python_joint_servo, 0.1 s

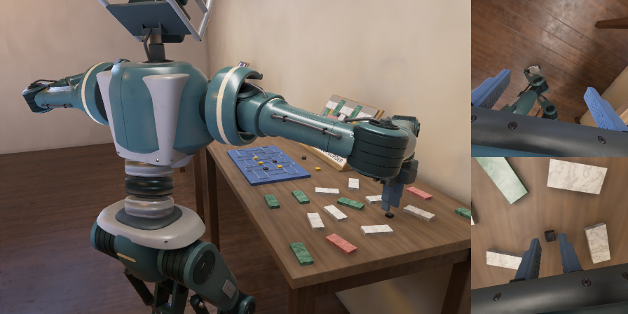R joints 104 110 -112 108 -97 83 -59, 263 -549 39, 0 0 -100, 86 -52 -1, 27. L joints 133 100 -119 127 -88 104 -90, 293 411 151, 0 0 -100, 86 -50 0, 110. Torso joints 400. Base. Camera -614 -585 485, 81 47 -36, 49 -87 -3
right.servo_j([1.816, 1.918, -1.959, 1.885, -1.696, 1.452, -1.037])
right.gripper.move(0.027)
left.servo_j([2.319, 1.740, -2.083, 2.223, -1.528, 1.824, -1.579])
left.gripper.move(0.110)
torso.move(0.400)
base.move(0.000, 0.000, 0.000)

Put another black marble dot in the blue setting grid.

right.servo_j([1.812, 1.916, -1.963, 1.880, -1.700, 1.445, -1.041])
